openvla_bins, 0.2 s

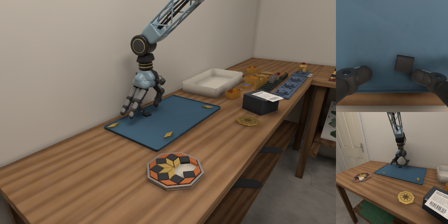R -85 -22 1059, 4 90 43, -69 34 -64, 58, tips 0 -41 165, 30 124 157, 0 40 168, -30 122 159. Camera 445, -2 -91 -41

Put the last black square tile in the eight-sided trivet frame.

127 130 125 125 145 138 97 128 128 128 128 128 128 128 128 128 128 128 128
